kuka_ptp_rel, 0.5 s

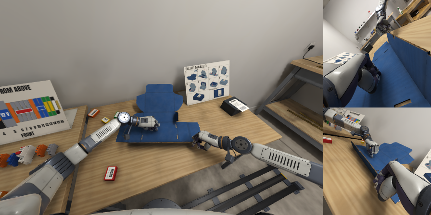R joints 22 73 -58 118 111 -16 -38, 405 -179 43, 2 47 -88, 69 63 35, 0, tips 21 44 80, 17 48 125, 6 43 74, -10 40 66, -23 38 60. L joints 35 33 -51 85 104 -49 -78, 526 35 14, 15 -44 -88, -1 89 -45, 0, tips 21 -44 80, 17 -47 124, 6 -43 75, -10 -40 66, -22 -39 59. Torso joints 681. Base. Head 0 45. Camera 128 0 616, 71 0 -71, 0 -100 0

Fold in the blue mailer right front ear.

R: PTP_REL {A1 10.75, A2 -9.18, A3 -1.75, A4 -7.57, A5 -5.60, A6 -6.48, A7 8.00}
R: SET_index({index_x 0.2, index_y -1.2, index_z -0.4})
L: PTP_REL {A1 -0.08, A2 0.15, A3 -0.03, A4 0.34, A5 -0.11, A6 0.14, A7 0.15}
L: SET_index({index_x -0.6, index_y -2.5, index_z 0.0})
